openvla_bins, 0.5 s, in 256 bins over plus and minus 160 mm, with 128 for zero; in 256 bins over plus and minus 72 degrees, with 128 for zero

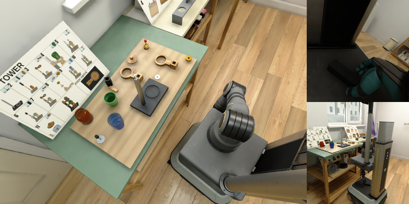R 362 347 1152, 32 45 84, -16 89 -42, 48, tips 13 9 104, 18 70 105, 3 69 105. Base. Camera 1486, -8 -43 -90

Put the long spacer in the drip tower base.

129 131 131 128 131 127 153 128 128 128 128 128 128 128 128 128 128 128 128
